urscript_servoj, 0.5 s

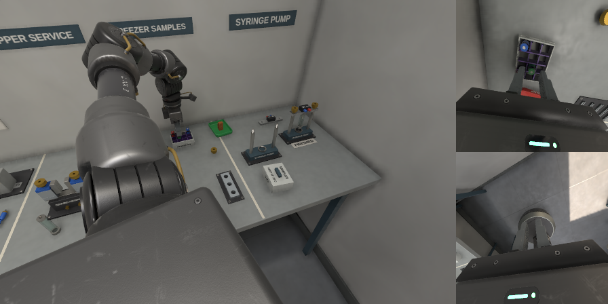R joints 128 32 -119 114 -71 25 9, 485 -247 233, 0 0 -100, -36 -93 0, 16. L joints -15 104 -25 67 -57 27 63, 269 803 65, 0 0 -100, -19 -98 0, 30. Torso joints 691. Base. Head 60 42. Camera 92 73 593, 37 64 -67, 87 -50 0
servoj([2.2259, 0.5672, -2.0814, 1.9836, -1.2316, 0.4416, 0.1532]) # right
rq_move(218) # right
servoj([-0.2552, 1.8074, -0.4396, 1.1618, -0.9902, 0.4772, 1.0942]) # left
rq_move(187) # left
set_torso([0.691])
set_base([0.000, 0.000, 0.0000])
set_head([1.0456, 0.7340])

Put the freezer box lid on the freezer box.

servoj([2.2248, 0.5653, -2.0810, 1.9838, -1.2312, 0.4408, 0.1551]) # right
servoj([-0.1428, 1.9420, -0.4880, 1.4275, -0.9785, 0.4499, 1.0111]) # left
set_base([0.000, 0.000, 0.0002])
